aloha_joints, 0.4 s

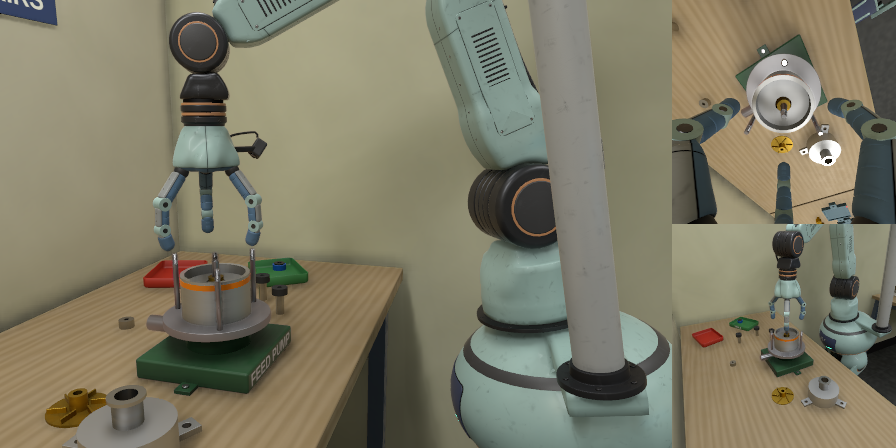R joints -23 4 105 -5 60 -96, 383 157 194, 0 0 -100, -51 86 0, 109, tips 0 -63 147, 54 31 147, -54 31 147. Torso joints 165. Base. Camera 26 799 356, 25 -95 -20, -97 -26 0
[-0.397, 0.071, 1.839, -0.081, 1.053, -1.681, 0.77, 0.000, -0.063, 0.147, 0.054, 0.031, 0.147, -0.054, 0.031, 0.147, 0.165, 0.000, 0.000, 0.000]

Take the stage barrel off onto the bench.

[-0.383, 0.094, 1.905, -0.092, 0.964, -1.667, 0.77, 0.000, -0.063, 0.147, 0.055, 0.031, 0.147, -0.055, 0.031, 0.146, 0.165, 0.000, 0.000, 0.000]
